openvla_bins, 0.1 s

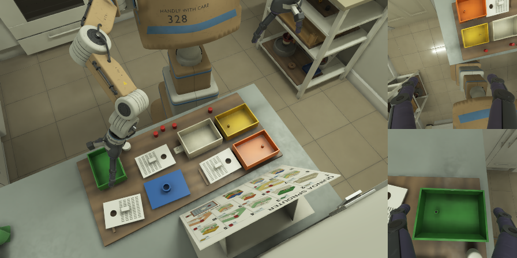R -317 121 992, -46 62 63, -44 -78 44, 126, tips 0 -85 140, 0 84 141. L 263 -300 895, 1 49 87, -96 24 -13, 126, tips 0 75 146, 0 -74 147. Base. Camera 988, -1 -49 -87

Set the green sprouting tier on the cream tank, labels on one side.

128 130 132 128 128 128 255 128 128 128 128 128 128 128 128 128 128 128 128 255 128 128 128 128 128 128 128 128 128
